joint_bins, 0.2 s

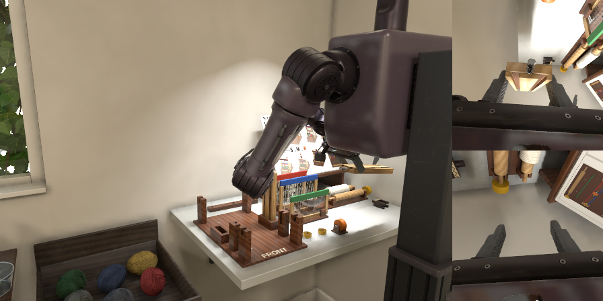R joints -20 31 21 117 -20 -70 100, 456 -492 197, 48 -48 -73, 87 29 39, 70. L joints 26 13 -56 128 -84 -44 74, 238 -138 256, 1 -67 -74, 100 1 1, 58. Torso joints 806. Base. Camera -480 743 537, 85 -48 -21, -49 -87 0

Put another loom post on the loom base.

127 128 128 128 128 129 128 161 184 145 100 140 129 157 177 111 129 128 128 128
